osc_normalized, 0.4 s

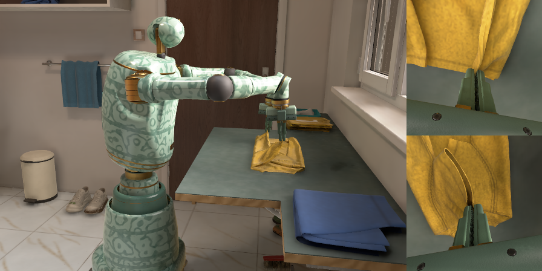R 631 -115 909, 10 0 -99, 99 1 10, 2. L 579 231 857, -9 0 -100, -100 1 9, 2. Base. Camera 555 -1559 1289, -16 95 -26, 99 16 1

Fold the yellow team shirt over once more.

[0.176, 0.001, -0.248, 0.002, 0.016, 0.001, 1.00, 0.093, -0.003, -0.095, 0.001, 0.123, -0.001, 1.00, 0.000, 0.000, 0.000]
